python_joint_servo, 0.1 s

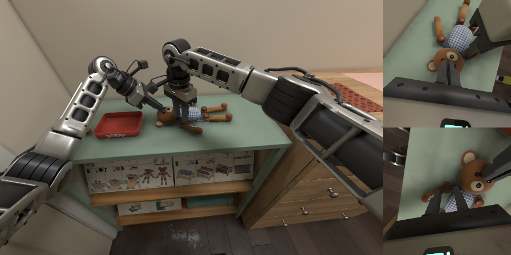R joints 84 3 -76 58 -102 98 -76, 533 -1 51, 0 0 -100, 78 63 0, 32. L joints 55 15 -26 72 -115 90 -45, 586 78 60, 18 -63 -76, -96 -28 0, 5. Torso joints 343. Base. Camera 123 -7 372, 73 -6 -68, -8 -100 0
right.servo_j([1.473, 0.054, -1.328, 1.012, -1.781, 1.718, -1.322])
right.gripper.move(0.032)
left.servo_j([0.968, 0.267, -0.451, 1.250, -1.999, 1.575, -0.783])
left.gripper.move(0.005)
torso.move(0.343)
base.move(0.000, 0.000, 0.000)

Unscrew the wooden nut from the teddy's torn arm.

right.servo_j([1.449, 0.057, -1.341, 1.010, -1.792, 1.693, -1.327])
left.servo_j([0.954, 0.264, -0.459, 1.235, -2.004, 1.551, -0.801])
left.gripper.move(0.008)
